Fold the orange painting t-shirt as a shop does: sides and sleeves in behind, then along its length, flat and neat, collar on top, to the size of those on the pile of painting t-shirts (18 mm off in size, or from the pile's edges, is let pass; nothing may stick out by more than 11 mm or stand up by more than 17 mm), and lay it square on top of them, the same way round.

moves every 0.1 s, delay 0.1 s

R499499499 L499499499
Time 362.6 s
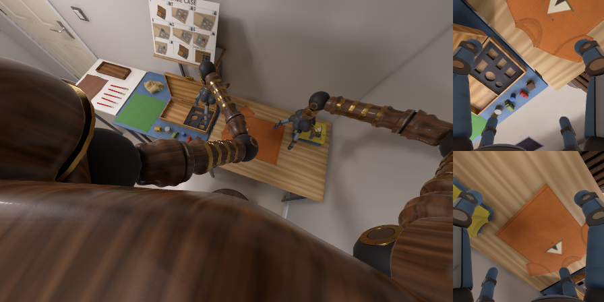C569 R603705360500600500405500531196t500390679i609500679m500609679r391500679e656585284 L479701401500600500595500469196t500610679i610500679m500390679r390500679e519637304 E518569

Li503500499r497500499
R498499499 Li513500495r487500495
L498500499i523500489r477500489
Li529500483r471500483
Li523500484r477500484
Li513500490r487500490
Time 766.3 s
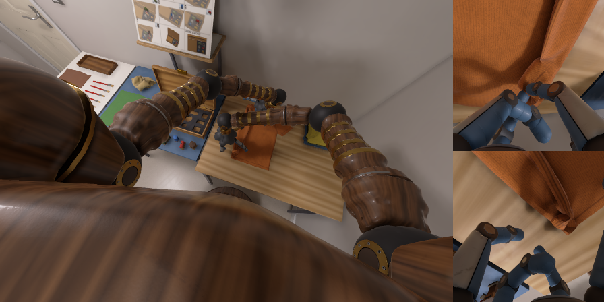C569 R501729350500600500467500406030t500477677i640500661m500527679r526500613e589611323 L554726406476594525425498434000t500507677i474500614m499487679r360500660e484611357 E518569

Rt500508498m500495500
Rt500507498m500495500
Rm500495500
Rt500502499m500495500
Rm500496500
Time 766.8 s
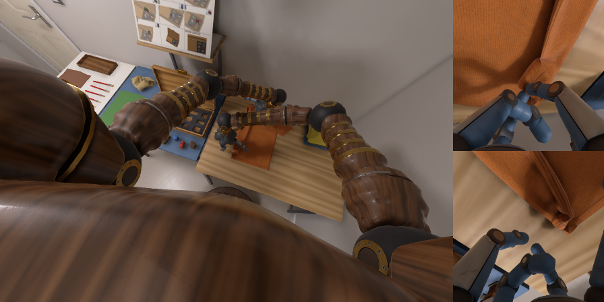C569 R501729350500600500467500406012t500488677i640500661m500519679r526500613e589611323 L554726406476594525425498434000t500507677i474500614m499487679r360500660e484611357 E518569

hold
hold
hold
R503504497
R506508496
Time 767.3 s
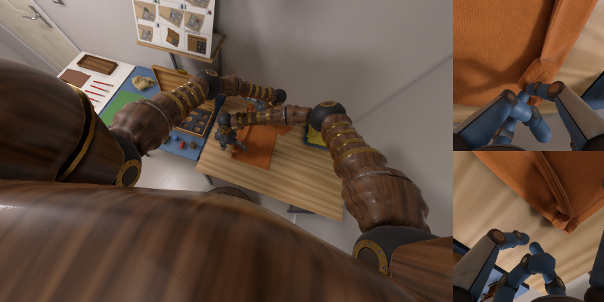C569 R501730350500600500467500406007t500489676i640500661m500515679r526500613e589611323 L554726406476594525425498434000t500507677i474500614m499487679r360500660e484611357 E518569

R508507496
R508504496
R509501495
R510500493
R511499492
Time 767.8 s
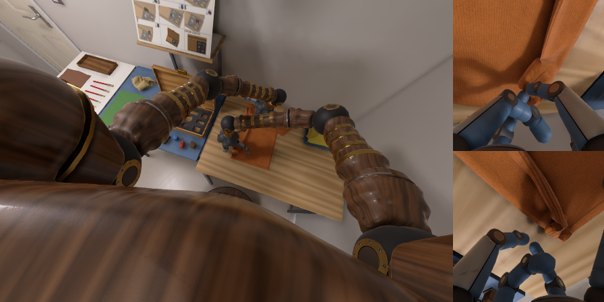C569 R505733348500600500467500406007t500489676i640500661m500515679r526500613e592613321 L554727406476594525425498434000t500507677i474500614m499487679r360500660e484611357 E518569

R511499492
R511499491
R511500491
R510500491
R510501491
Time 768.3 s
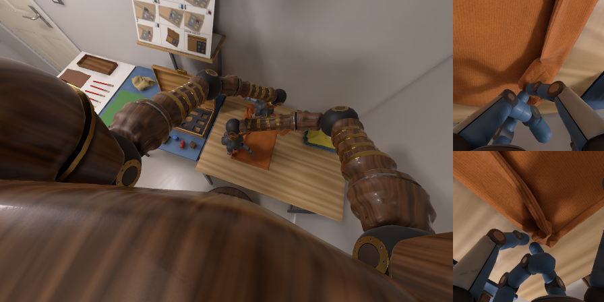C569 R511733344500600500467500406007t500489676i640500661m500515679r526500613e599613319 L554726406476594525425498434000t500507677i474500614m499487679r360500660e484611358 E518569

R511502491
R511503490e508498498
R511503490e508498498
R510503490
R510503490
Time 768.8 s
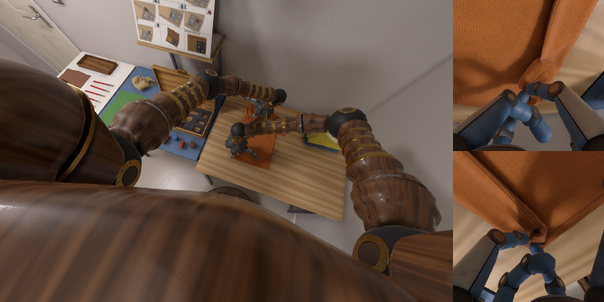C569 R517734339500600500467500406007t500489676i640500661m500515679r526500613e604612317 L554726406476594525425498434000t500507677i474500614m499487679r360500660e483611358 E518569

R510502491
R510502491
R511503490
R510502490
R510501490
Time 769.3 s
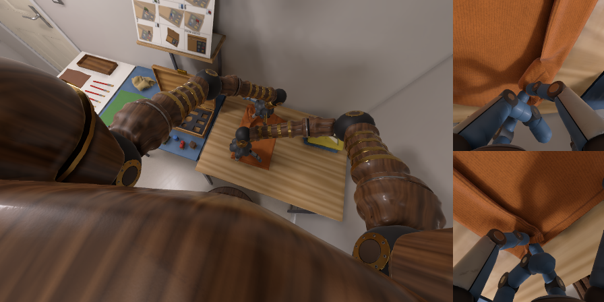C569 R523736334500600500467500406007t500489676i640500661m500515679r526500613e610613314 L554726406476594525425498434000t500507677i474500614m499487679r360500660e483611358 E518569

R511500491
R511499491
R510498491
R510498492
R509498493
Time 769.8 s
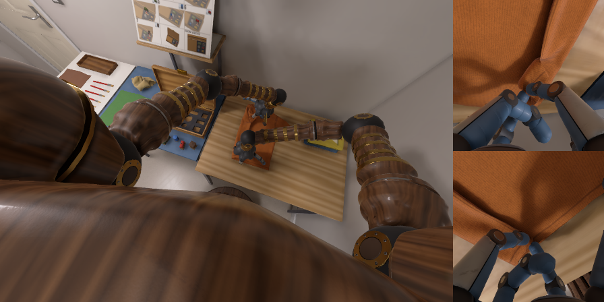C569 R529736330500600500467500406007t500489676i640500661m500515679r526500613e616612311 L554726406476594525425498434000t500507677i474500614m499487679r360500660e483611358 E518569

R507496495
R505493496
R504490496
R504489496
R503488497
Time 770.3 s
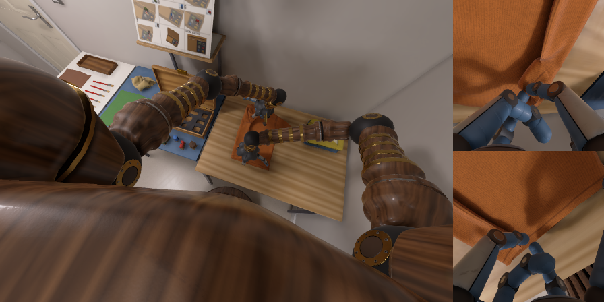C569 R533732327500600500467500406007t500489676i640500661m500515679r526500613e620610309 L554726406476594525425498434000t500507677i474500614m499487679r360500660e483611358 E518569

R501492499
hold
hold
hold
hold
R507495497500501500500
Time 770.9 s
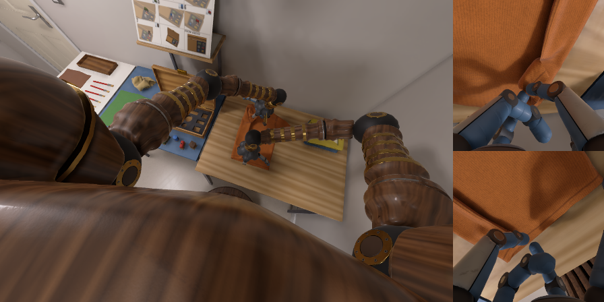C569 R534730327500600500467500406007t500489676i640500661m500515679r526500613e622608309 L554726406476594525425498434000t500507677i474500614m499487679r360500660e483611358 E518569

R515490496500502500500 L500500499501500500500
R520487496500503499500 L500500498
R523486497500503499500 L500500497501499501500
R526486498500504499500 L500500499502499501500
R528486498499505499500 L501501499
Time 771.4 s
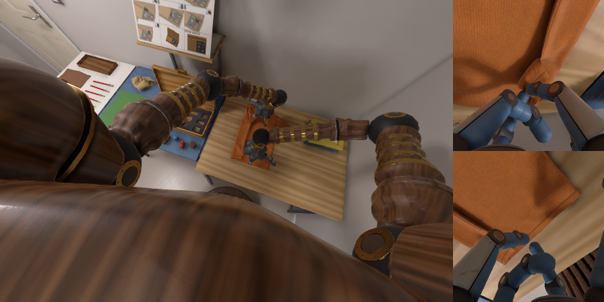C569 R543724326500600501463501407007t500489676i640500661m500515679r526500613e630603306 L554727405475593526426498433000t500507677i474500614m499487679r360500660e484611357 E518569

R531486499499505499500 L500501498502499501500
R532487499500505499500 L500501498502499501500
R534489501500505499500e521482486 L501501498502499501500
R535491503499505499500e519481487 L501501498502499501500
R535492506499505499500e519482486 L500501498502500501500
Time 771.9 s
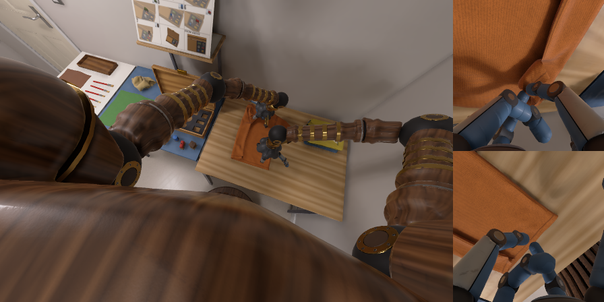C569 R562717326502600500454501411007t500489676i640500661m500515679r526500613e643594298 L554728405472592529427499432000t500507677i474500614m499487679r360500660e487612356 E518569

R535492507500506499500e517484486 L500501498502500501500
R535492509500506499500e515484487 L500501498502499501500
R535493510500505499500e513485488 L500501498
R533494511500504499500e510490489 L500501499502499500500
R530495512500504498500e509490491 L499501499502499501500
